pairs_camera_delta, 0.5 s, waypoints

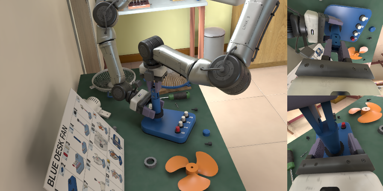R 53 56 1216, 85 43 -31, -51 51 -69, 67. L 44 -33 1161, 9 82 57, 89 19 -41, 21. Base. Camera 812, -9 -83 -55

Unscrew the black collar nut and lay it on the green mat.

R: position x=+0 y=-1 z=+1 rotation rx=+3.8 ry=+39.7 rz=+26.0 grip=-1 | L: position x=+0 y=+4 z=+0 rotation rx=-1.2 ry=-0.1 rz=+0.3 grip=-20 | base forward=+0 left=+0 turn_left=+0.0
